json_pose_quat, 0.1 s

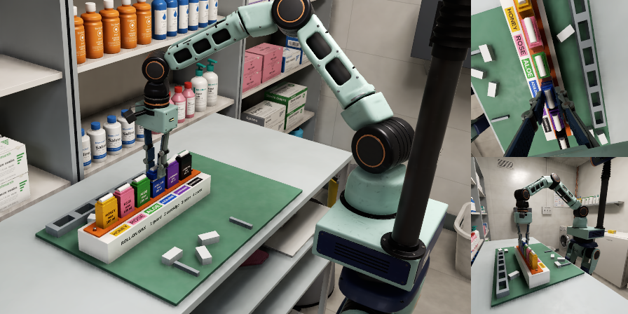R 586 90 151, 1 1 -100, 100 -1 1, 24. Base. Camera -249 1133 847, 44 -78 -44, -85 -52 6
{"arm": {"position": [0.586, 0.090, 0.151], "rotation": [0.001, -0.710, -0.704, -0.006], "gripper": 0.024}, "base": [0.000, 0.000, 0.000]}

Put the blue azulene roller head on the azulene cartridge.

{"arm": {"position": [0.586, 0.090, 0.127], "rotation": [-0.002, -0.711, -0.703, 0.002], "gripper": 0.001}}
